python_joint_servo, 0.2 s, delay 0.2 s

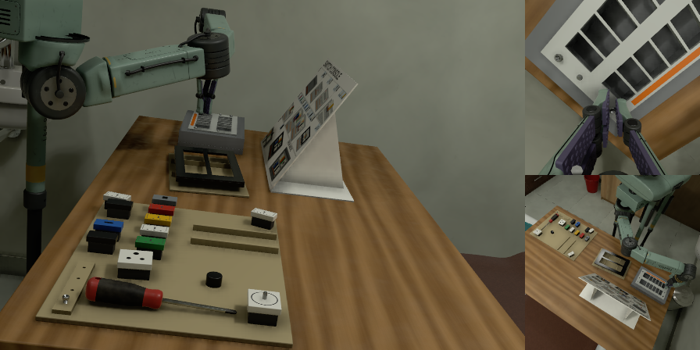R joints -44 103 -87 70 -79 97 -39, 335 609 67, 1 0 -100, -44 -90 -1, 7. Torso joints 584. Base. Camera 939 -1144 454, -21 93 -29, 95 26 14
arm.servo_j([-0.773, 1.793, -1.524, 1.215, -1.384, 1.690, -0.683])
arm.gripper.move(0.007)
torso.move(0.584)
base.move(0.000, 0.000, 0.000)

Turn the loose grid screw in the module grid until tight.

arm.servo_j([-0.772, 1.825, -1.567, 1.226, -1.334, 1.660, 0.200])
arm.gripper.move(0.000)
